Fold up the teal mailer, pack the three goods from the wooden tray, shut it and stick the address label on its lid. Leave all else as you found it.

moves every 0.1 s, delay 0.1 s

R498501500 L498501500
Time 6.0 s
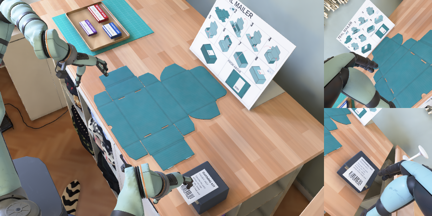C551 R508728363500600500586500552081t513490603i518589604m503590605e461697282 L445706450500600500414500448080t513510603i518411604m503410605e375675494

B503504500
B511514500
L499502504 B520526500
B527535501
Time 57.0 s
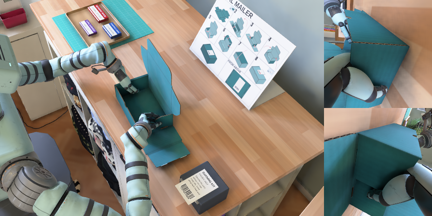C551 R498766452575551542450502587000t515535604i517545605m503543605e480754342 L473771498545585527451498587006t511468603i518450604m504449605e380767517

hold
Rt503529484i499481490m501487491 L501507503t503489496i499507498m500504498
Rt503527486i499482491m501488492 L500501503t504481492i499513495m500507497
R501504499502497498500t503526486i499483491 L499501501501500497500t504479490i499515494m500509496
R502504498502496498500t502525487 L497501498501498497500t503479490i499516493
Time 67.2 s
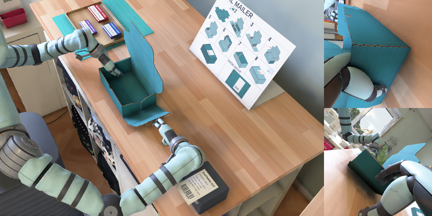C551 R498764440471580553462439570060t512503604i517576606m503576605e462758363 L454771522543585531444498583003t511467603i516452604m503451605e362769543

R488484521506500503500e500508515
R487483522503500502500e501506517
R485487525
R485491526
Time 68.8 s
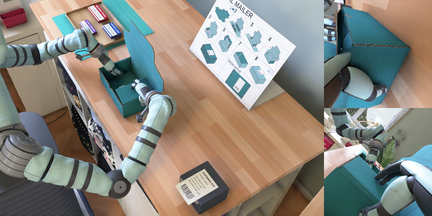C551 R478756476478589540457454578060t512503604i518576606m503576605e465759384 L454771522543585532444498583003t511467603i516452604m503451605e362769543

R498506505486502487500t501503500i499498500m500497500
R499507504488502486500t500505500m500498500
R500509503491502484500t501514500i500492500m500495500
R500511501493502482500t501524497i500484499m500491499
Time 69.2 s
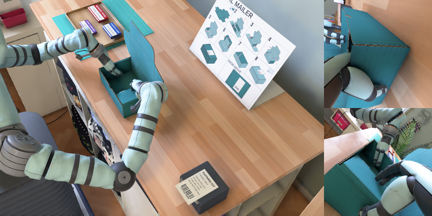C551 R479759478501598521452482586051t513509605i518573605m504573605e469750386 L454771522543585532444498583003t511467603i516452604m503451605e362769543

R501513500494502482500t502526495i500481498m500489499
R501514500496501483500t501521495i500486498m500493499
R500515501498500483500t502524493i500485497m500490499
R501515501499500484500t501521495m500491499
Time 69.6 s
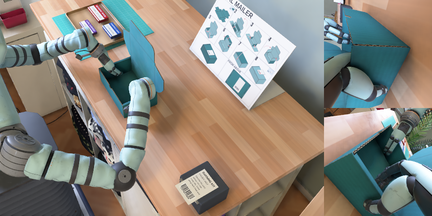C551 R480763477525596514452499588028t513520603i518559604m504563604e470750386 L454771522543585532444497583003t511468604i516452604m503451605e362769543

R501515501501499485500t502518496i499494499m500494500
R501515502502499487500t502509498i500502500m500500501
R502516501503499489500t501505499i500502501
R503512500503499491500t500502500i500498500m500501500
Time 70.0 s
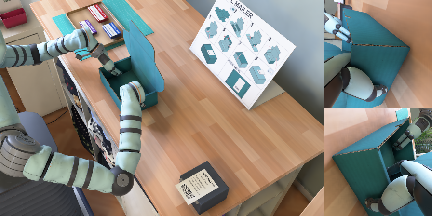C551 R482768477545588516452508587022t513523603i517558604m504557604e468753384 L454771522543585532444497583003t511468604i516452604m503451605e362769543

R503508499503499494500i500499500
R503505498503500497500t501515496i500490498m500495499
R504502498502500499500t503527490i500481495m500491498 Lt505468482
R504501497503500501500t504530488i499477493m500489497e499502499
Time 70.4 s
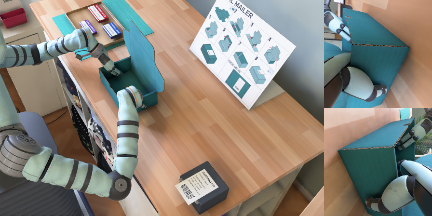C551 R483769477550584521452507587020t513525603i518559605m503557604e466757381 L454771522543585532444497583003t511468604i516452604m503451605e362769543

R503500497505501503500t503528487m500489496
R501499497506501503500t503528487i499479492m500489496
R500499498506500503500m501490497
R499499499506500503500t504524489i500487495
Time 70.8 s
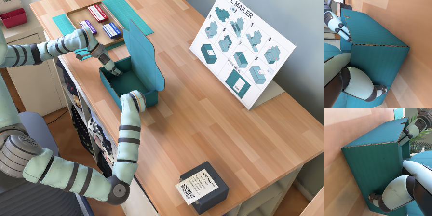C551 R484768476547584528452498588004t512532602i517548602m503550603e464760378 L454771522543585532444497583003t511468604i516452604m503451605e362769543

R499500499506500503500t504524488
R499501499507500503500t504525487i500485494m500491497
R499501499506500503500
R499500499504499502500
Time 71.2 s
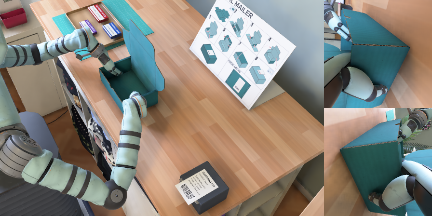C551 R484768475543583535453488587004t512532602i517548603m504550604e462763376 L454771522543585532444498583003t511468604i516452604m503451605e362769543

hold
hold
R499504501497500498500t505523489i500487495
R499507501493500496500t504517493i500492497m500494497
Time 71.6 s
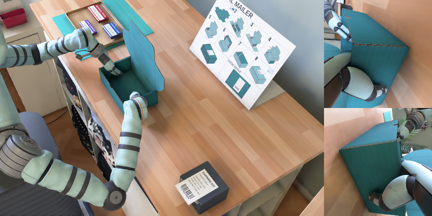C551 R484769475544583534452490587004t512532602i517548604m504549604e462763376 L454771522543585532444497583003t511468604i516452604m503451605e362769543

R498508501492500495500t503513496i500494498m500495498
R498511501492500496500t503510497i500496498m500496498
R499514501494500498500t503508498i500497499m500497499
R500514500498499499500t504507497i500499499m500498499
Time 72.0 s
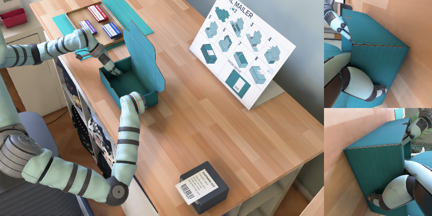C551 R483770476548584525452501588005t511531603i517548604m504549604e464760379 L454771522543585532444497583003t510468604i516452604m503451605e362768543

R500514499t502507498m500500501
R501514499t502507498i499500500
Rt502507498i500500501
R501513499t503506498
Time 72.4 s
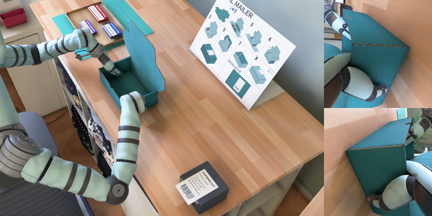C551 R483771476547585524452502588007t511530603i517549604m504549605e464760379 L454771522543585532444497583003t511468604i516452604m503451605e362769543

R502513500
hold
Rt503506499i500501500
Rm500501500
Rt503508498i500499499m500500499 Lt504474487i501513494m500507496
Rt503514495i500495498m500498499 Lt501491497i501505499m500503499
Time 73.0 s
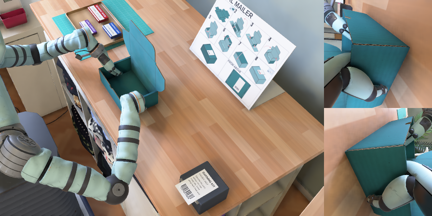C551 R483772476547585523452502588006t511529604i517548603m504549604e464760379 L454771522543585532444497583004t511468604i517452605m503451605e363769543

Rt503516494i500494498m500497499 Lt500501500i499500500m500499500
Rt503517494i500494498m500496499 Lt500501500i499499500
Rt503517494 Lt500501500i499498500m500498500
Lt500501500i499498500m500498500
Lt500506500i500494500m500495500
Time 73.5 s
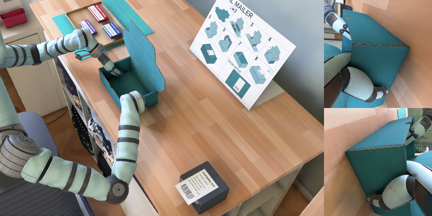C551 R483772476547585523452502588005t511530604i518547603m504548604e464760379 L454771522543584532444497583009t511471604i516450605m503449605e362769543

Lt501513500i501489500m500491500
Lt502511500i501491500
Lt502506500i501495500
Li501499500
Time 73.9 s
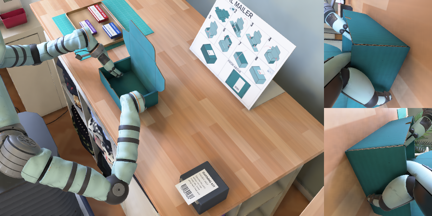C551 R483771476547585523452502588005t511530604i518547603m504548604e464760379 L454771522543584532444498583029t512482604i517440605m503441605e362769543

hold
R502511499 L500501500
R502506499 L500491500
R502501499 L501476501m500499500
R501500499 L502456501497504501500
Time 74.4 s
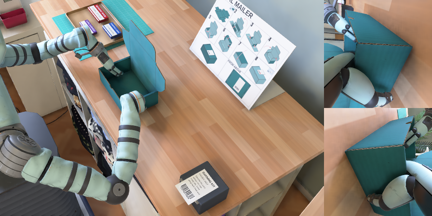C551 R483771476547585523452502588005t512531604i518548604m504548604e465759379 L454766522543584532444498583030t513482604i517440605m503440605e364765545

Ri499493497m500496498 L500444504495505503500t500503500i500497500m500497500e521455519
L489454516493494505500t500504500i500495500m500496500e507459519
L479472528491482507500t500503500i500497500m500497500
L474483533490477507500t500506500i500494500m500494500
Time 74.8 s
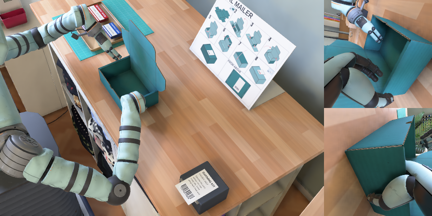C551 R484771475548584525452502588005t512531604i517548604m503549604e464760378 L450746529534590526437502577037t513485604i518436605m503436605e365750554

L473490535491476508500t500503500i500498500m501498500
R500502500 L474492535492476508500t500507500i500493500m501493500
L476493534492475507500t500502500i500498500m500498500e478478512
L479497534492475506500t500507500i500494500m500494500
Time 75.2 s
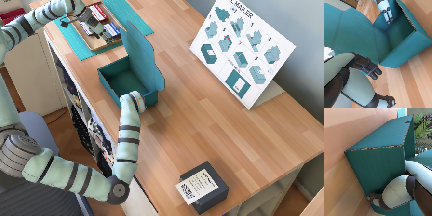C551 R483771476548584525452502588005t512531604i517548604m503549605e464760378 L439742543517596523415503552047t512491604i518431605m504430606e355743560

L484501536492475505500t500502500i500499500m500499500
L490507537493474502500t500507500i500494500m500494500
L495511538494474500500t500502500i500498500m500498500
L497513538494474500500t500506500i500493500m500493500
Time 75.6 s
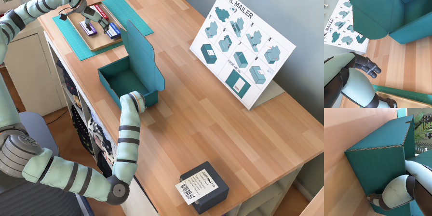C551 R483771476548584525452502588005t512531604i517548604m503549604e464760379 L432744561504599514401502510058t512496604i518425605m504425606e344738563

L498514537494474500500t500502500i500498500m500498500e498499500
L498513537495474500500t500505500i500495500m500495500e501500500
L497513537495473500500t500503500i500498500m500498500
L497514538495473499500t500505500i500495500m500495500
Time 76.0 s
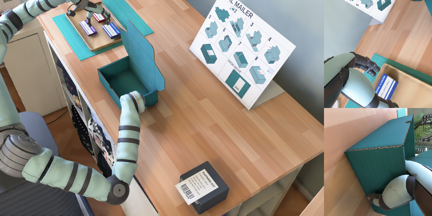C551 R483771476548584525452502588005t512531604i517548604m503549604e464760379 L431749578500600504405501470067t512501604i518421605m504421606e342738563

L498513535496476499500i500497500
L498509521498485500500
hold
Rt501515494
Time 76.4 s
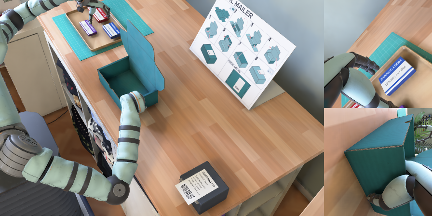C551 R483771476548584524452502588005t512531604i517548604m503549605e464760379 L430753588500600499414500448074t512504604i518417605m503417606e343738563

hold
L503502499t500501500i500499500m500499500
L513507502
L524513505i500499500
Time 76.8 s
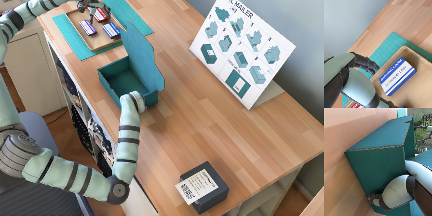C551 R483771476548584524452502588005t511531604i517548604m503549605e464760379 L431753588500600500414500448075t512505604i518417605m503417606e343738563

L526519506
L522524505
L513528502
L505531500t501497500i500503500m500502500
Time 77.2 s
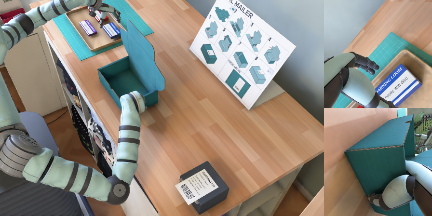C551 R483771476548584524452502588005t511531604i517548604m503549604e464760379 L442764591499600500414499448076t512505604i518416605m503417606e354743560

L501523500t501495500i500505500m500504500
L500514499t500495500i500505500
L500507499t500495500i500505500m500504500
L500503499t500495500i500505500m500504500
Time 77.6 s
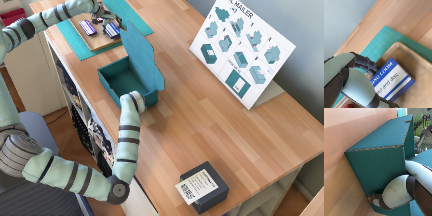C551 R483771476548584524452502588005t511531603i517548604m503549604e464760379 L442771591500600500414500448066t513500604i518422605m504420606e354746559

Lt500495500i500505500m500504500
Lt500495500i500505500m500505500
L499501499t500495500i500505500m500505500
Lt500495500i500505500m500505500
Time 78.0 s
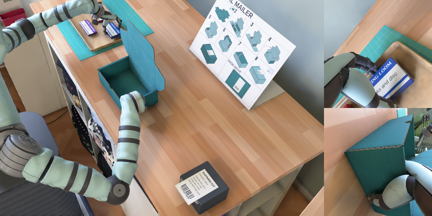C551 R483771476548584524452502588005t511531603i517548604m503549604e464760379 L442771591500600500414500448055t513495604i518428605m504426606e354747559

Lt500501500i500499500m500505500
Lt500499500i500501500m500500499
Lt500491500i500505500m500502499
Lt501483499i500510499m500504499
Lt501479498i500513499m500506499
hold
Lt501479497i499513499m500507499
